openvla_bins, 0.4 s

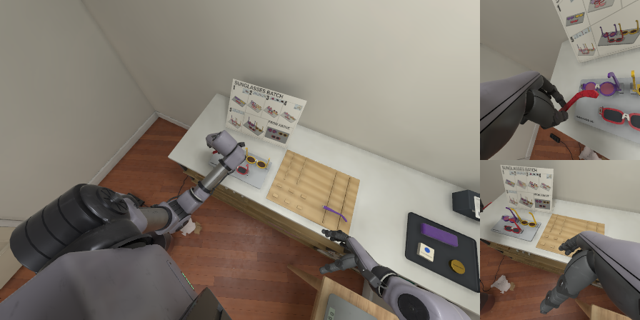R 268 283 512, -57 38 73, 44 -61 66, 96, tips 15 -12 123, 26 105 124, 5 106 125, -16 106 122, -40 102 103. L -104 -49 801, -14 52 84, 31 83 -46, 0, tips 15 -37 124, 21 -59 126, 5 -45 63, -12 -43 55, -28 -40 51. Base. Head 46 65. Camera 1727, 0 -42 -91

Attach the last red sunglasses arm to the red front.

128 128 128 128 128 128 255 128 128 128 128 128 128 128 128 128 128 128 128 128 128 128 128 128 128 128 128 128 0 128 128 128 128 128 128 128 128 128 128 128 128 128 128 128 108 131 140 128 128
